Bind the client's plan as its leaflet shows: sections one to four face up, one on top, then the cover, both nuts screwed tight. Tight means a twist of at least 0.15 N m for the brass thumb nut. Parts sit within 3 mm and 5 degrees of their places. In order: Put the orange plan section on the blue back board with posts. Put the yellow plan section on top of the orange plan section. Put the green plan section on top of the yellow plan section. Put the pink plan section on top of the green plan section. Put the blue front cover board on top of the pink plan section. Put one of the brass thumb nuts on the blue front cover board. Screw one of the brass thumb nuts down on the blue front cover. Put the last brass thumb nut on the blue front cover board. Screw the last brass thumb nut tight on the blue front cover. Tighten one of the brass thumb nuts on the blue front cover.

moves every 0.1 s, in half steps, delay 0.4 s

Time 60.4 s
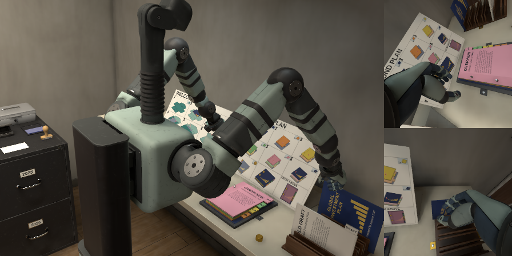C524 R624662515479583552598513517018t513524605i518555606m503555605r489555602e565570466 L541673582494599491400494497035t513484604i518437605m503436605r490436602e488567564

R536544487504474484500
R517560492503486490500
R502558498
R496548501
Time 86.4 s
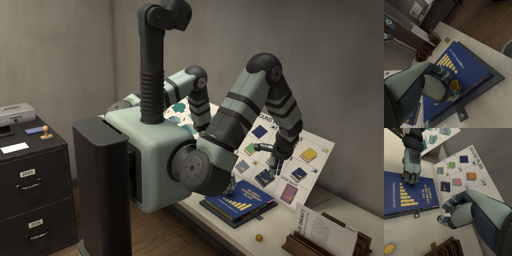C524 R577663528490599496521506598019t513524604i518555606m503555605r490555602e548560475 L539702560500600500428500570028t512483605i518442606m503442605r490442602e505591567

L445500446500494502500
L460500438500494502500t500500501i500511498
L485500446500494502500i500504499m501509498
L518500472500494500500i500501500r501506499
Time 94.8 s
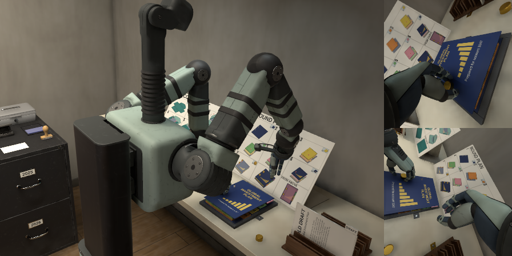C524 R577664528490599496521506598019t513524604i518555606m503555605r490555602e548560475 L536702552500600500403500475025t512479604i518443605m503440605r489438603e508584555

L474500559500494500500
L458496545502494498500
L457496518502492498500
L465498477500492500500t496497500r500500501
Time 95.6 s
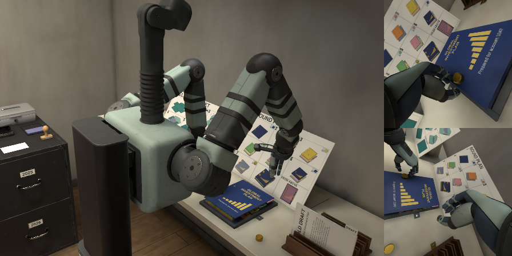C524 R577664528490599496521506598019t513524604i518555606m503555605r490555602e548560475 L532702563500600500407500464026t513480604i518441605m504442605r489442602e503584563

L523500483498494502500i500505500m502509499e498512514
L490502541500494500500i500501500m500503500r501504499
L476502559i500499500
L483502536m500499500
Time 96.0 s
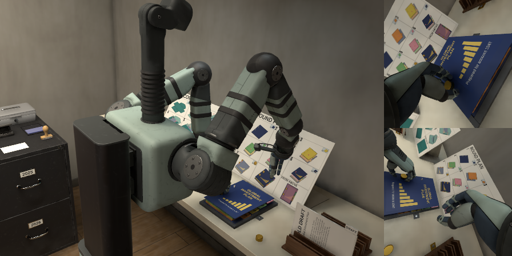C524 R577664528490599496521506598019t513524604i518555606m503555605r490555602e548560475 L537702552500600500409500459026t512479604i517442605m503440605r488438603e508585555

hold
L499496496r500499500
hold
hold
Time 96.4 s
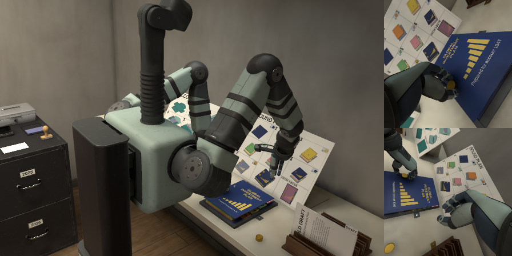C524 R577664528490599496521506598019t513524604i518555606m503555605r490555602e548560475 L535703560500600500410500457024t512479604i517442605m503442605r489442602e504586563

hold
Li501500500m500501500
L500500498t500496500m500504500r500504500
L503498494t500495500m500505500r500505500
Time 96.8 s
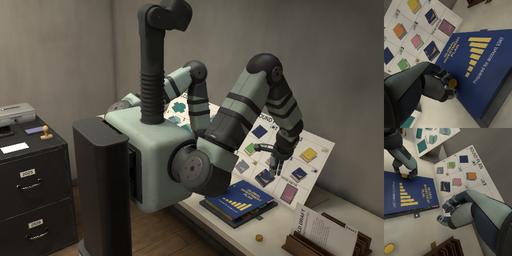C524 R577663527490599496521506598019t513524604i518555606m503555605r490555602e548560475 L535702559500600500410500457025t512479604i517442605m504442605r489441602e504586563

Li499500500m500505500r500505500
Lt501499500m500501500r500505500
Lt502488496i499507498m500504498r500503500
Lt503477491i500513496m500507496
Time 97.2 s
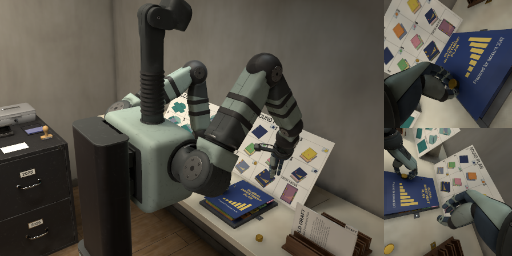C524 R577664528490599496521506598019t513524604i518555606m503555605r490555602e548560475 L536702559500600500410500457022t512477605i518442605m504445606r489444602e504586563

Lt504470487i500516495m500509496
L500498498500504500500
L500500498500526500500i499515495m501510496r500501500
L502498500500550500500
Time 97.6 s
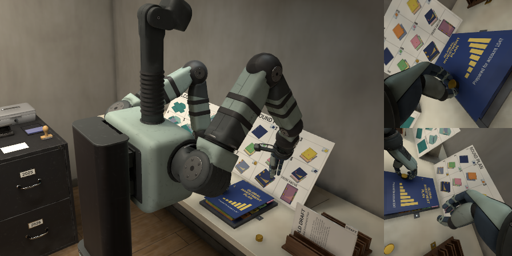C524 R577664528490599496521506598019t513524604i518555606m503555605r490555602e548560475 L536702559500600500410500457018t512476604i517444605m503445605r489449602e505586562

L502498500498566500500
L502498500498578500500
L502496498498594498500
L502496498498604498500t498472488i500516495m501507498
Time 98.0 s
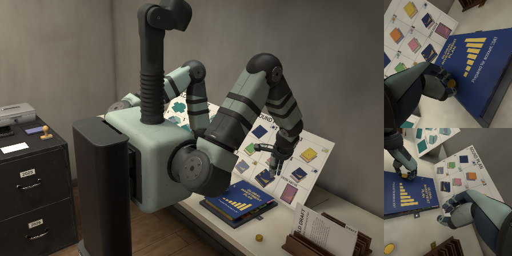C524 R577663528490599496521506598019t513524604i518555606m503555605r490555602e548560475 L536703559499600501404499474017t514474604i518444605m503446605r489449602e501586568

L503496496498614498500t495473488
L501496496498596500500
L499496496500554500500t491473487i499517494
hold
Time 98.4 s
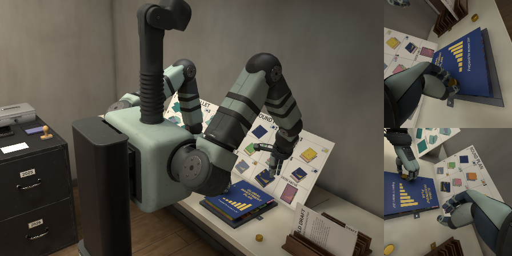C524 R577664528490599496521506598019t513524604i518555606m503555605r490555602e548560475 L536703560500600500407500536015t520474604i517444605m503449604r489450602e494588577

L499496494500504500500t489474488m501505497
L498498498500500500500t488474488
hold
Lt486475487
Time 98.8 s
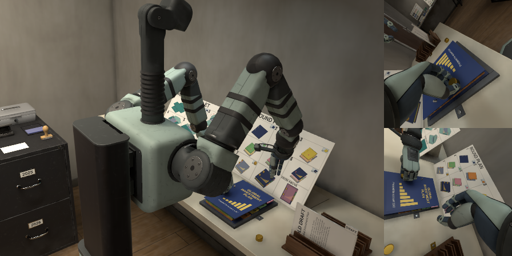C524 R577664528490599496521506598019t513524604i518555606m503555605r490555602e548560475 L536703561501600500430500572014t522473604i517443605m503449605r489450602e495590577

hold
Lt485475487i500519493
Rt500499500i500501500m500501500r500501500 Lt488475489i500518494
R491524477502488498500t500496500i500505500m500504500r500505500 Lt504490497i500509498m500502499
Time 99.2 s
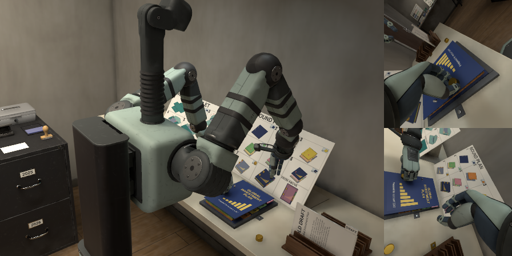C524 R577663528490599496521506598019t513524604i518555606m503555605r490555602e548560475 L536703561501600500430500571014t521473604i517443605m503449605r489450602e495591577

R476564442505470495500t500492500i500508500m500508500r500508500 Lt512514507i499496501m499497502
R467596419505456493500t500492500i500508500r500507500 Lt510517507i499494501m499498501r500499500
R465602415507452493500 Lt509517506m499498500
R467600419507454493500i500502500r500502500 L486498500t509516506i500496500m500498500r500498500
